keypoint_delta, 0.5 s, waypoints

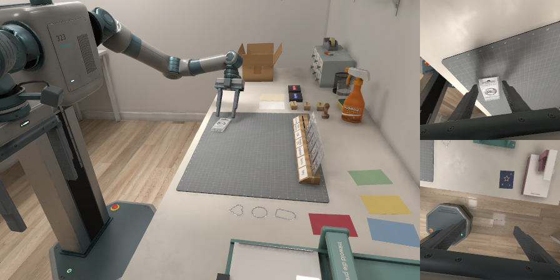R -328 323 402, 0 100 0, -22 0 -98, 128. L 33 532 1179, -21 83 -52, 93 0 -37, 64. Base. Camera 564, -4 49 87, 100 7 0

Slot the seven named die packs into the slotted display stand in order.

R500500500501501500501501500 L500500502500500500500500500 B500500500
